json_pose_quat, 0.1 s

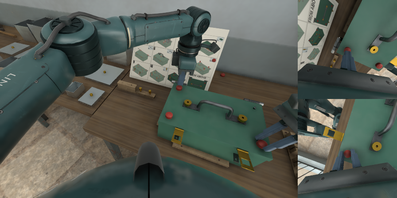R 264 -319 934, -6 40 -92, 99 14 0, 22. L 499 -121 950, 0 1 -100, -99 12 0, 0. Base. Head 0 48. Camera 108 0 1286, 67 0 -74, 0 -100 0
{"right": {"position": [0.264, -0.319, 0.934], "rotation": [0.154, -0.642, -0.739, -0.134], "gripper": 0.022}, "left": {"position": [0.499, -0.121, 0.950], "rotation": [0.002, -0.663, 0.749, 0.004], "gripper": 0.000}, "base": [0.000, 0.000, 0.000], "head": [0.000, 0.839]}

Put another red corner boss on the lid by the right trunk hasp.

{"right": {"position": [0.264, -0.319, 0.930], "gripper": 0.000}, "head": [0.001, 0.839]}
